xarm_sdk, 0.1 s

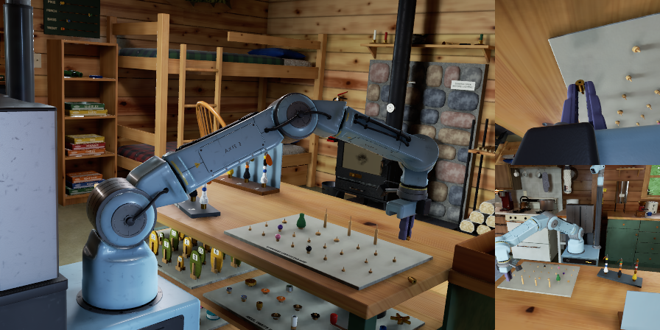R 683 -259 52, -1 2 -100, -100 -3 1, 11. Base. Camera -426 -871 432, 67 72 -19, 74 -67 6
arm.set_servo_cartesian([683.1, -259.1, 52.3, 179.6, 1.4, -88.4])
arm.set_gripper_position(126)
base.move(0.0, 0.0, 0.0)

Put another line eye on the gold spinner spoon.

arm.set_servo_cartesian([669.0, -206.9, 84.1, 179.4, 10.6, -88.4])
arm.set_gripper_position(0)
base.move(0.0, 0.2, 0.0)
